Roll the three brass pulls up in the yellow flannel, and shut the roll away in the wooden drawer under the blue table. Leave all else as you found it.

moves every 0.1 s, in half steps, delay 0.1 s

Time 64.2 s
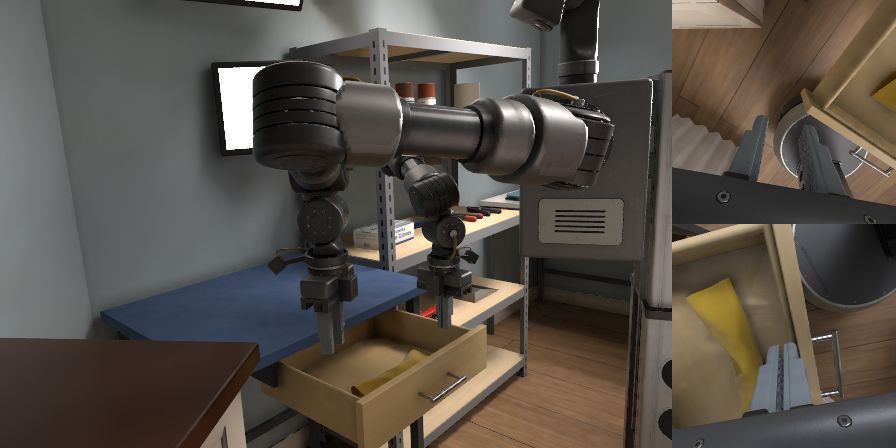C511 R559614511500600500572500430000e537520561 L495591445500600500540500592030e492499389

R560532477
R529550490
R506562500
R500562500500500500500
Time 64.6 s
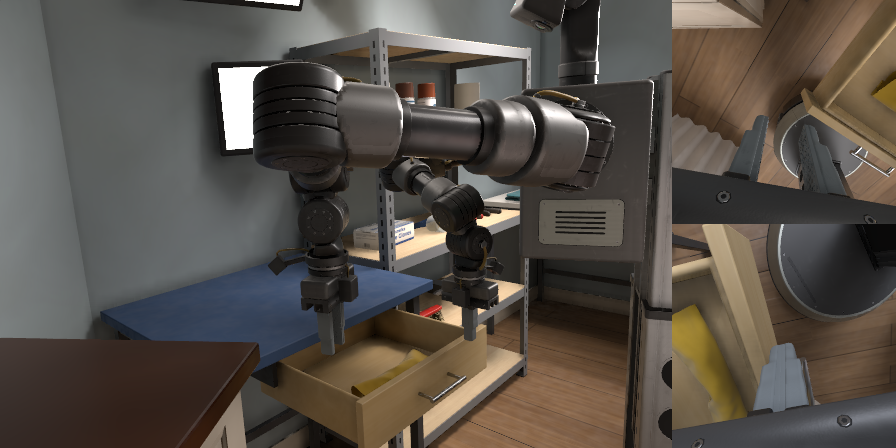C511 R567621508500600500572500430000e537527555 L495591445500600500540500592030e492499389

R500542500
hold
hold
hold
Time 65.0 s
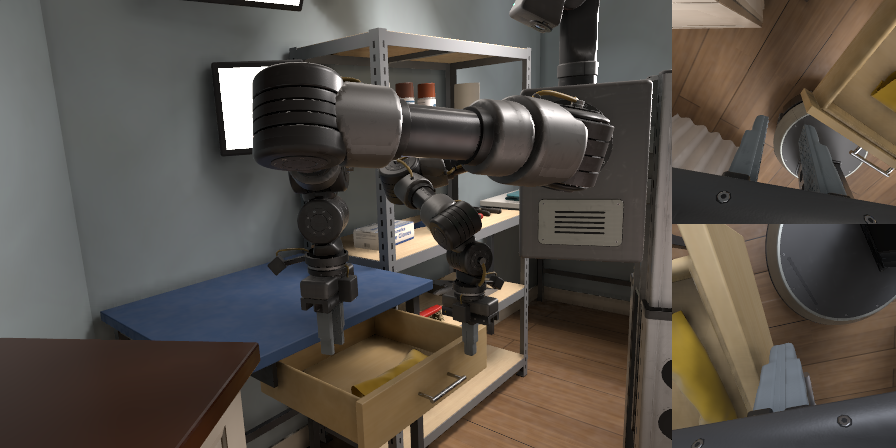C511 R567628507500600500572500430000e539535556 L495591445500600500540500592030e492499389

hold
R485500515502500502500
R470500529502500504500
R454500546504500506500
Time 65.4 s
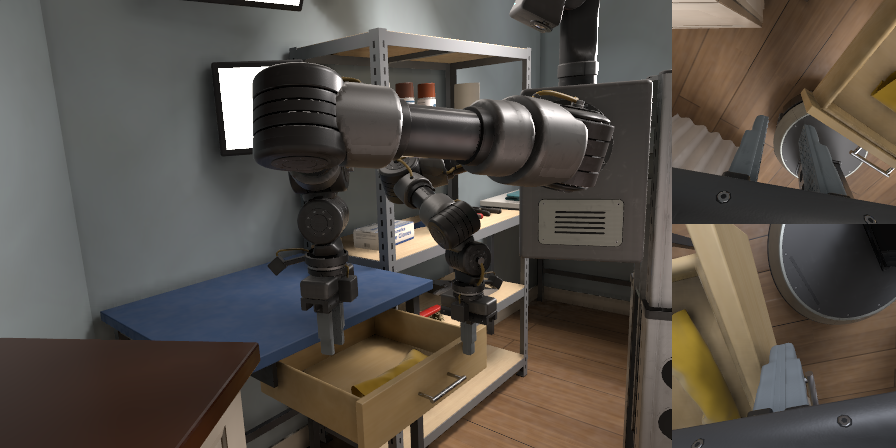C511 R565628509499600501572501430000e539535556 L495591445500600500540500592030e492499389

R443502559509500509500
R432502570513500511500e501470540
R428502572513500513500e503470536
R426502572513500513500
